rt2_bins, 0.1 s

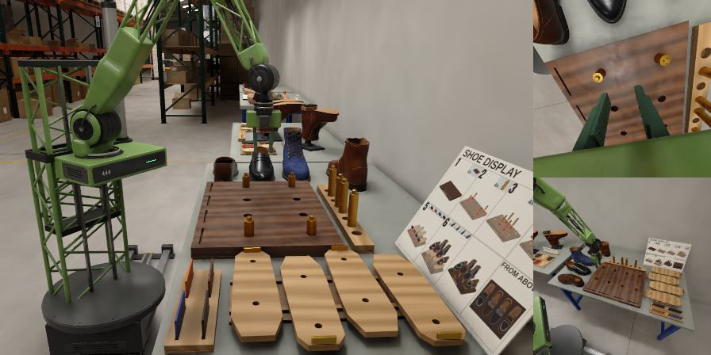R 672 198 161, 0 0 -100, 80 60 0, 40. Base. Camera 1383 -893 467, -51 81 -29, 84 54 1

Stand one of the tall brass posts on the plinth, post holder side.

0 145 135 128 128 128 128 157 128 128 128
